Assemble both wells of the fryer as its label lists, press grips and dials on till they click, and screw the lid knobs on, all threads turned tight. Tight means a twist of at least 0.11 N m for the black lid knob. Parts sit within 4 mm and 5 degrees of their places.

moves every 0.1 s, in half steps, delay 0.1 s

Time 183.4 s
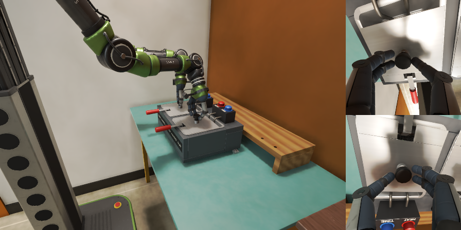C526 R527594444493599509440488579032t500475645i512524647m488524646e454518401 L509594491498599510512510401031t500524646i512475647m488477647e426517485

Ri500495500m500496500 Li500506500m500506500
Rt500504500i500495500m500496500 Lt500498499i500501499m500502499
Rt500499500i500500499m500499500 Lt500489497i500505498m500506498
Rt500506498i500494498m500496499 Lt500481493i500510496m500511495
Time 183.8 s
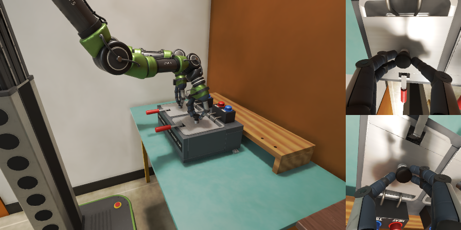C526 R527594444493599508428489569026t500477645i512520647m488521647e452520400 L509594491497600509525510404027t500524646i512480647m488479647e423519485

Rt500514495i500488496m500490497 Lt500476490i500515495m500517494
Rt500521491i500483494m500484494 L500498500
Rt500520492 Lt500479491i500516494
R498498500i500483494 Lm500518494
hold
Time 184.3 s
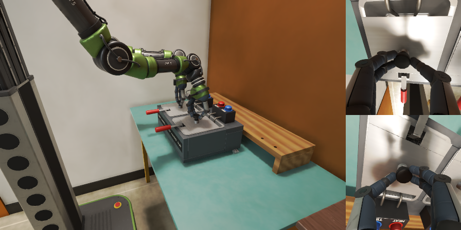C526 R527594444493599508429489569023t500479644i512519646m488520646e451520399 L510594491497600509525510404023t500520645i512480646m488479647e424519485

L498498500
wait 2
R498498500500522500500t500522491i500481493m500482494 L496498499500520500500t500476489i500518493m500521492
R496498499500546500500t500525488i500478491m500480492 L496498499500544500500t500473487i500521492m500523491
R494498499500580500500t500526488m500479492 L496498499500576500500m500524490
R494498499500604500500i500478491 L494498499500602500500
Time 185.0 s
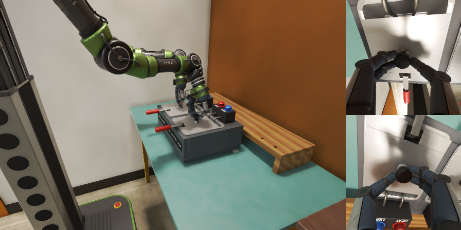C526 R527594444493599508433489574023t500479644i512519646m488519646e453519400 L509594491498599510520510402023t500520645i512480646m488479647e425518485

R494498499500622500500 L494498499500618500500
R496498501500628500500 L494498499500624500500
R496498501500628500500 L494498501500624500500
R496498501500628502500 L494498501500624500500
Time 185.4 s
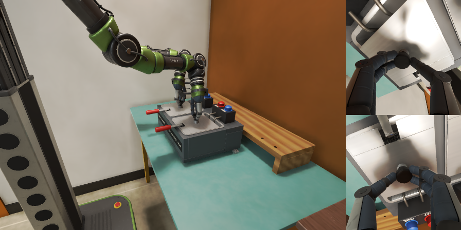C526 R527594444501599511498489599022t500479644i512519646m488519646e459514405 L509594491505599510453511412023t500520645i512480646m488479646e433513485

R496498499500628502500 L496498501500624502500
R496498499500628502500 L496498501500624502500
R496498499500628500500 L496498501500624502500
R496498499500628500500 L496498501500624500500
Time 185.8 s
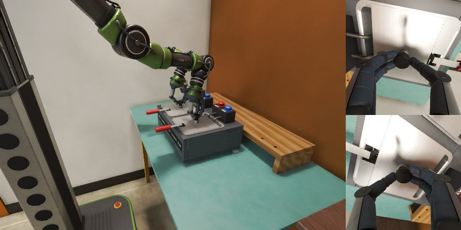C526 R526594445507599509560489579022t500480644i512519646m488519646e466509406 L509594491510599505410511459023t500520645i512480646m488479646e439508483

R498498500500628500500 L496498501500626500500
R498498500500626502500 L496498501500622500500
R498498500500610500500 L498498502502608500500
R498498500502592500500 L498498502502590500500
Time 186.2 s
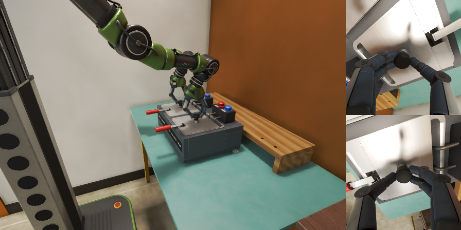C526 R526594445511599500599489507022t500480644i512519646m488519646e467509403 L509594492510599495409511539023t500520645i512480646m488479646e437510480

R498498500502576500500 L498498500502576500500
R498498500502572500500 L498498502500570500500
R498498500500570500500 L498498502500570500500
R498498500500570500500 L500498502500570500500
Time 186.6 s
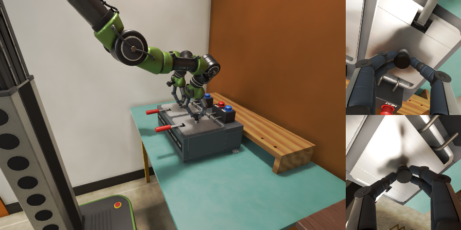C526 R526594445510599495592489462022t500480644i512519646m488519646e464513399 L509594492507599492435510575023t500520645i512480646m488479646e433513478

R498498500500570500500 L500498500500570498500
R498498500500570500500 L500498500500570498500
R498498500500570500500 L500498500500570498500
R498498500500566498500 L498498500502568500500i500522491
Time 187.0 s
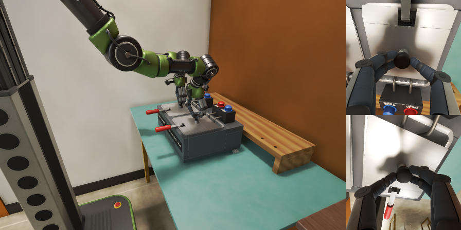C526 R527594445506599491565489424022t500480644i512519646m488519646e460516396 L509594492503599490476511597023t500520645i512480646m488479646e427517477

R498498500500554498500 L498498500500554500500
R498498500500500500500 L498498500500500500500
Rm500478491
hold
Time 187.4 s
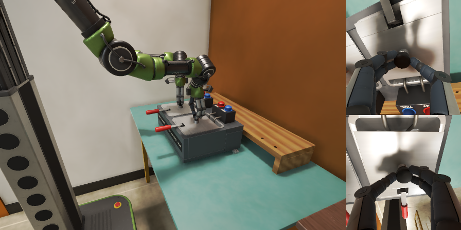C526 R527594445504599490541489409022t500480644i512518646m488520646e457519394 L509594492499599490504510599022t500520644i512480646m488480646e424519477

hold
hold
R498498500500504500500
R498498500500524500500
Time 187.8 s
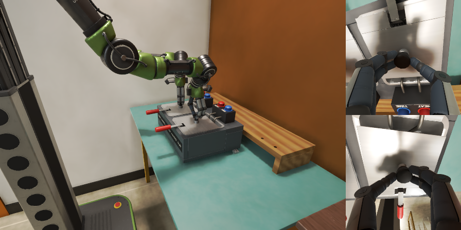C526 R527594445504599490548489413022t500480644i512519646m488520646e458518395 L509594492500599490496510599023t500520645i512480646m488480646e425518477

R498498500500546500500
R498498500500562500500
R498498500500496500500
R496498499
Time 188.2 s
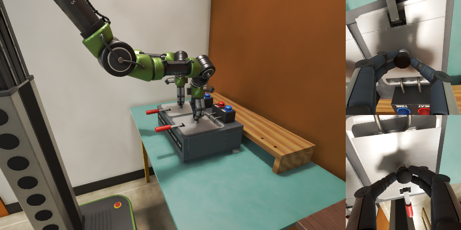C526 R527594445502599489529489405022t500480644i512518646m488520646e456519394 L509594492500599490496510599023t500520644i512480646m488480646e425518477

Rt500525489m500476489
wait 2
Rt500521491i500483493m500480492 L498496500t500477490i500519493m500520492
R498496500t500509497i500493497m500491497 Lt500490497i500508498m500509498
R498494500t500499500i500501500m500501500 L498494500t500501500i500499500m500499500
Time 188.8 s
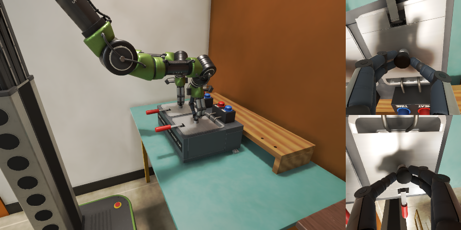C526 R527594445503599490539489409022t500480644i512517646m488520646e457519394 L509594492500599490496510599023t500520645i512480646m488480646e425518477

Rt500498500i500502500m500502500 Lt500502500i500498500m500498500
R498494500t500497500i500503500m500503500 L498494500t500503500i500497500m500497500
Rt500497500i500503500m500503500 Lt500503500i500497500m500497500
Rt500492501i500510500m500507500 Lt500508500i500492500m500492500
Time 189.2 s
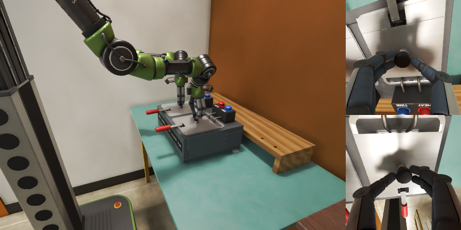C526 R527593445503599490540489409028t500476644i512521646m488524646e457519394 L510593492500599490496510599029t500523645i512477647m488477647e425518477

Rt500493501 Li500493500m500493500
Rt500495501
R498498500
Rm500501500
